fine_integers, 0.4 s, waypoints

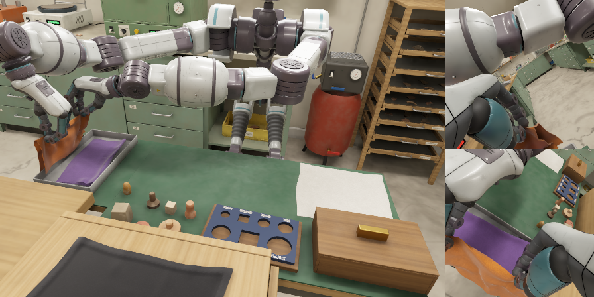R 815 -557 136, -2 -35 -94, 6 94 -35, 0, tips 20 56 151, 29 68 154, 6 65 152. L 660 -548 133, -1 -51 -86, 6 86 -51, 0, tips 21 -53 151, 33 -68 153, 6 -68 153. Camera 1501 22 576, -84 -11 -53, -15 99 3
81498,-55651,13629,-1015,-30800,5505,0,1992,5562,15075,2872,6841,15439,585,6466,15233,65954,-54844,13292,974,30251,-8250,0,2060,-5333,15068,3257,-6809,15318,563,-6765,15311

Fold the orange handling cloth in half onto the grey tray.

81448,-53166,12317,-1001,-30849,5150,25,2575,8438,13619,2892,4489,14362,680,5651,14887,65966,-52284,12021,1058,30468,-7485,0,2561,-8226,13651,2906,-4942,14461,642,-5874,14893
